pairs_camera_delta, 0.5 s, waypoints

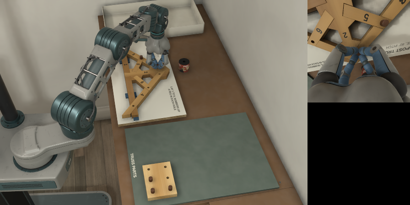R 18 -172 1609, 2 68 73, 75 -49 44, 7, tips 0 -14 157, 13 0 157, 0 13 156, -13 0 157. Base. Camera 1115, -2 -68 -73

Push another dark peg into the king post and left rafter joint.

position x=+0 y=+0 z=+0 rotation rx=-0.1 ry=+0.0 rz=+0.0 grip=+7 thumb thumb_x=+0 thumb_y=-5 thumb_z=+1 index index_x=+5 index_y=+0 index_z=+0 middle middle_x=+0 middle_y=+5 middle_z=+0 ring ring_x=-5 ring_y=+0 ring_z=+0
